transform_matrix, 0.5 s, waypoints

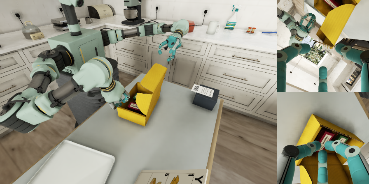R 465 -225 141, 0 42 -91, -3 91 42, 9, tips 0 -13 147, 11 6 147, -11 6 146. L 578 91 270, -9 -92 -37, 38 31 -87, 54, tips 0 35 147, 31 -18 147, -30 -17 146. Base. Camera 726 -570 555, -34 69 -64, 90 44 -1
right matrix: -1.000 -0.028 -0.002 0.465 -0.027 0.906 0.422 -0.225 -0.010 0.422 -0.906 0.141; gripper: 0.009; thumb: 0.000 -0.013 0.147; index: 0.011 0.006 0.147; middle: -0.011 0.006 0.146
left matrix: -0.920 0.381 -0.087 0.578 0.217 0.315 -0.924 0.091 -0.325 -0.869 -0.373 0.270; gripper: 0.054; thumb: 0.000 0.035 0.147; index: 0.031 -0.018 0.147; middle: -0.030 -0.017 0.146
base: 0.000 0.000 0.000

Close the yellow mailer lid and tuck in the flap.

right matrix: -1.000 -0.023 -0.012 0.468 -0.026 0.886 0.463 -0.234 0.000 0.463 -0.886 0.138; thumb: 0.000 -0.013 0.146; index: 0.011 0.007 0.146; middle: -0.011 0.006 0.147
left matrix: -0.999 0.021 -0.029 0.616 0.033 0.218 -0.975 0.047 -0.014 -0.976 -0.218 0.259; gripper: 0.055; thumb: 0.000 0.036 0.146; index: 0.031 -0.017 0.146; middle: -0.031 -0.017 0.146
